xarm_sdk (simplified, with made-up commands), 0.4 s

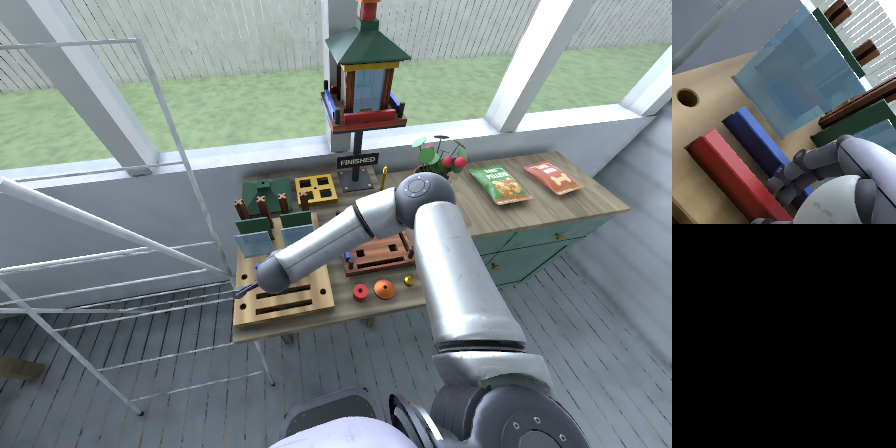R 464 36 842, 0 0 -100, 100 -8 0, 19, tips 12 23 105, 20 55 106, 6 55 105, -8 34 56. Base. Head -15 51. Camera 125 -21 1440, 61 -17 -78, -27 -96 0
arm.set_servo_cartesian([463.5, 35.9, 842.3, -180.0, 0.2, 85.5])
arm.set_gripper_position(200)
arm.move_thumb(12.2, 23.4, 104.7)
arm.move_index(19.8, 55.2, 105.8)
arm.move_middle(5.5, 54.8, 105.1)
arm.move_ring(-8.4, 33.7, 55.8)
base.move(0.0, 0.0, 0.0)
head.move(-15.4, 51.0)

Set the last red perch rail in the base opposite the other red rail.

arm.set_servo_cartesian([463.5, 36.5, 838.9, -180.0, 0.2, 85.5])
arm.set_gripper_position(101)
arm.move_thumb(12.2, 28.9, 104.7)
arm.move_index(19.8, 48.7, 105.8)
arm.move_middle(5.5, 50.3, 105.1)
arm.move_ring(-8.2, 33.7, 55.5)
base.move(-0.1, 0.1, 0.0)
